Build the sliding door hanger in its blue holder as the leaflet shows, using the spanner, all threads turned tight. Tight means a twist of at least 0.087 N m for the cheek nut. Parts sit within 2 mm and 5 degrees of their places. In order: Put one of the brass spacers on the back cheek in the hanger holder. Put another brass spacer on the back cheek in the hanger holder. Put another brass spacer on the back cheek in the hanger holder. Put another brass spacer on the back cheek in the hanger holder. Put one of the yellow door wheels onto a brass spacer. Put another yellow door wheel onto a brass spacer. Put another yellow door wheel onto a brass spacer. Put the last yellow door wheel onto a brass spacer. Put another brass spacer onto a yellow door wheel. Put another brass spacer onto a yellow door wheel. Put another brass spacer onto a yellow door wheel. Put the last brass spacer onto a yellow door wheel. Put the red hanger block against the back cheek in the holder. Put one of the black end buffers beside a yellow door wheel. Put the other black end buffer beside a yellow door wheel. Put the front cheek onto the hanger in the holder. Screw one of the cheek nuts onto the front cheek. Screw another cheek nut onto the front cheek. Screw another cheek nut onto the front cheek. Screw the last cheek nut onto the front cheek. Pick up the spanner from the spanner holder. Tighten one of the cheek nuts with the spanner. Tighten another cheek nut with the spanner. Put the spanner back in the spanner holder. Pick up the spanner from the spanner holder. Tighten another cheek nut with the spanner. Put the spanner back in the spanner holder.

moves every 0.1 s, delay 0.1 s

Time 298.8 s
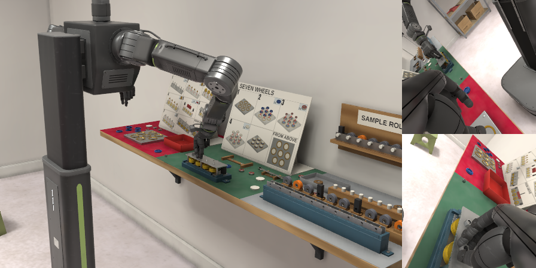C515 R505645694500600498471502596001t512532604i520545605m505546605r492535548l482534543e521557614 L419616797500600500453500588018t513482604i513439606m506463562r492466555l482467550e348543795

R500498499502557499500
R500498499502559498500
R501498500502562498500
R501499500502567498500m500494497r500501499
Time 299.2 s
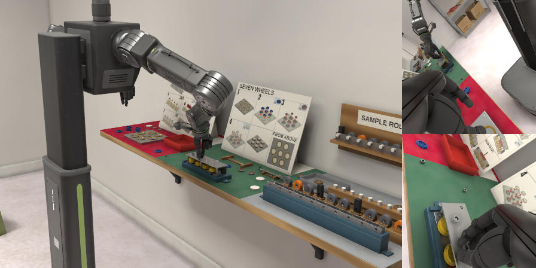C515 R504645693499600498529503596001t512533604i520545605m504547605r492535547l482535543e513567606 L419616797500600500453500588018t513482604i513439606m506463562r492466555l482467550e348543795

R501499500502572498500e483550521
R501499500502562498500
R500498499501542498500
Rm500497499
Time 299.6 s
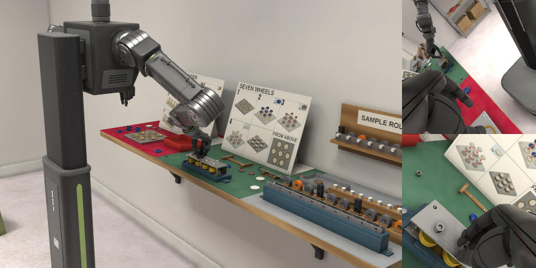C515 R504645694498600500583502556001t513532604i520545605m504545604r492536547l482535543e508580609 L419616797500600500453500588018t513482604i513439606m506463562r492466555l482467550e348543795

hold
R500499499
hold
hold
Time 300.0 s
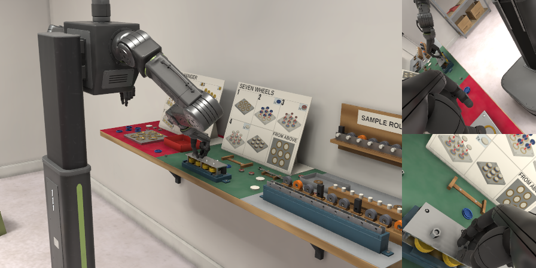C515 R504645694499600500589501545001t513532604i520546605m504545604r492536547l482535543e507584612 L419616797500600500453500588018t513482604i513439606m506463562r492466555l482467550e348543795

R500499499500499499500t500504499i499498499m500498499
R500499499500497499500t500499500i500501500m500501500
R500498499500493499500
R500497499500489500500t500499500i500502500m500502500
R500495499501481500500t500498500i500502500m500503500
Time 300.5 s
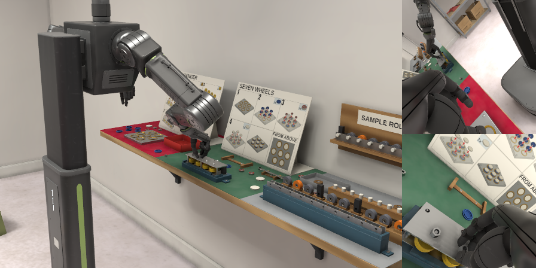C515 R505645694500600500587500548004t513529604i521547605m504546604r492536547l482535543e507584612 L419616797500600500453500588018t513482604i513439606m506463562r492466555l482467550e348543795

R500493499501471500500t500497500i500503500m500504500
R500492499500456500500t500495500i500506500m500507501r500499501l500500502
R500492499500442501500r500498505l500498504
R500493499500433501500m501504500r500499504l500499503
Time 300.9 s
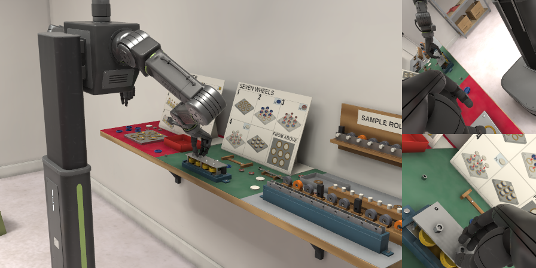C515 R505643694500600499568500574013t513526604i521552605m504552605r492536547l482535544e508578608 L419616797500600500453500588018t513482604i513439606m506463562r492466555l482467550e348543795

R500494499501429501500i499502500m501502500r500498504l501499504e519455497
R500495499502431501500r500499504l501499503e523458509
R501496500503435501500r500499504e528459522
R502496501503439501500e528465530
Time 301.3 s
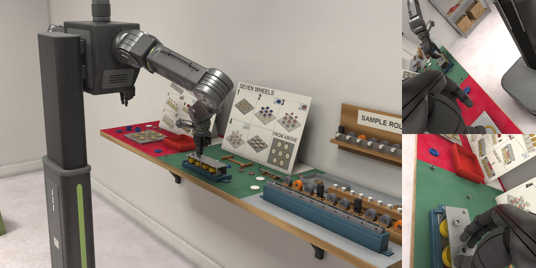C515 R504642693500600497501503600018t513524604i520555605m505554605r492533553l482533549e514565605 L419616797500600500453500588018t513482604i513439606m506463562r492466555l482467550e348543795

R504497501502440500500l500500501
R503497501502437500500
R501497501501432501500
R499497501501426502500
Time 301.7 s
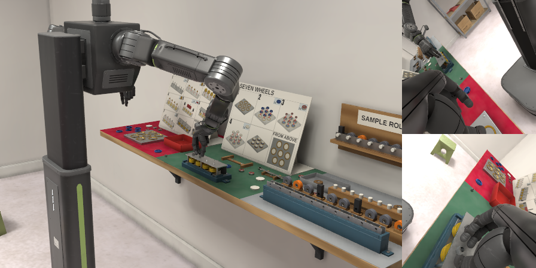C515 R505642693502600498441503581018t513524604i520555605m505555605r492533555l482533550e521557614 L419616797500600500453500588018t513482604i513439606m506463562r492466555l482467550e348543795

R498497501501423503500e515508555
R498498501500422503500
R498498500500422502500e512501566
R499498500499422501500e511488574
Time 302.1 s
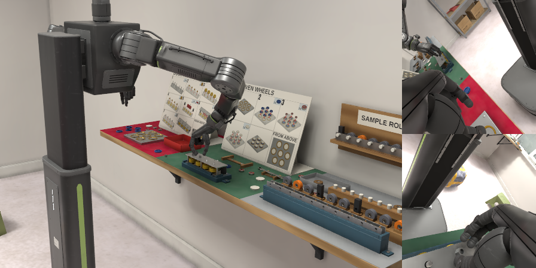C515 R505642694501600500401501515018t513524604i520555605m505555605r492533555l482533550e526559628 L419616797500600500453500588018t513482604i513439606m506463562r492466555l482467550e348543795

R499499499499421501500e508476580
R500499499499421500500e503471581
R501501499498421500500e496470581
R501503498498422499500e491476571
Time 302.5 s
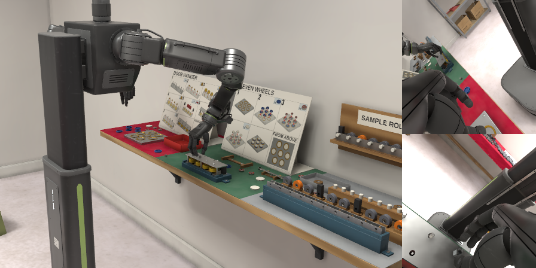C515 R504642694500600502422501438018t513524604i520555605m505555605r492533555l482533550e529555650 L419616797500600500453500588018t513482604i513439606m506463562r492466555l482467550e348543795

R501505499499422499500e486476568
R501506498499422499500e483480560
R501505499499433499500e484484548
R500503498499455499500e488489532
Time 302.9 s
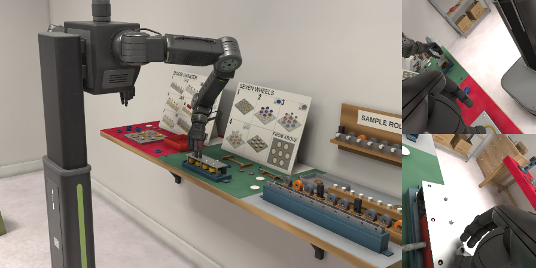C515 R504644694499600501491501400018t513524604i520555605m505555605r492533555l482533550e527547670 L419616797500600500453500588018t513482604i513439606m506463562r492466555l482467550e348543795

hold
hold
R500500499
R500500499
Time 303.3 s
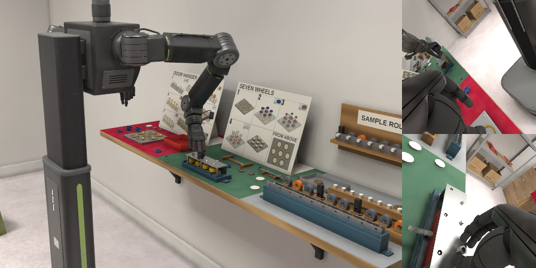C515 R504644694500600500519500402018t513524604i520555605m505555605r492533555l482533550e524544678 L419616797500600500453500588018t513482604i513439606m506463562r492466555l482467550e347544795

hold
Rt500505500i500496500m500495500
R500500498500502500500
R500500498500503500500t500505500i500495500m500495500
R500500498500505500500t500505500i500495500m500495500
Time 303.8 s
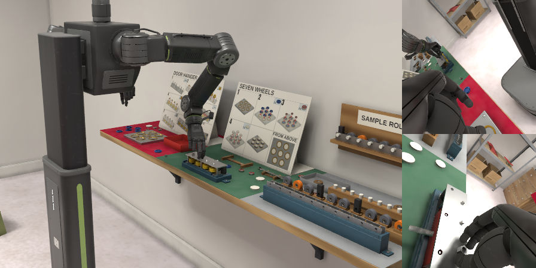C515 R504644694500600500520500402012t513527605i520552605m505551605r492533555l482533550e524544678 L419616797500600500453500588018t513482604i513439606m506463562r492466555l482467550e347544795

R500500499500507500500t499500500i500495500m500495500
R500500499500510500500i500495500m500495500
R500500498500517500500i500495500m500495500
R500500499500526500500t500504499i500499499m500499499
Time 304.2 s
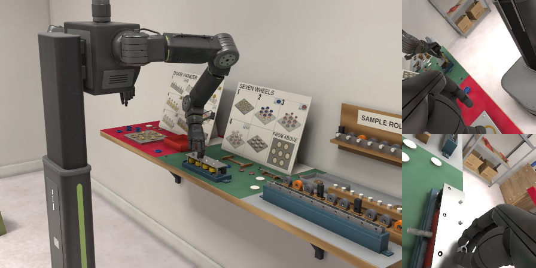C515 R504644694500600500513500401006t513527605i520547606m505546606r492533555l482533550e524545677 L419616797500600500453500588018t513482604i513439606m506463562r492466555l482467550e347544795

R500500499500540500500t501509498i499498499m500498498l500500499
R500500499500555500500t502512496i499497498m499497497r500500498l500500498e510509470
R500500498500566500500t502512496i499496498l501500498
R500500498500573500500i499495498m500496498r500500497l501500498e512507454
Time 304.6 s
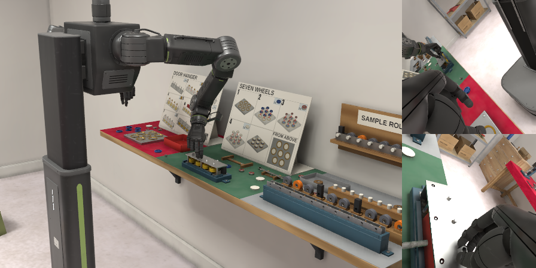C515 R504645694500600500478500402003t512529604i520546605m505545605r492533555l482533549e526547671 L419616797500600500453500588018t513482604i513439606m506463562r492466555l482467550e347544795

R500500498500576500500t502510497l501500498e511512442
R500499499501578500500r500500498l500500498e508518431
R500499498501578500500r500500498l500500498
R500499498501579500500
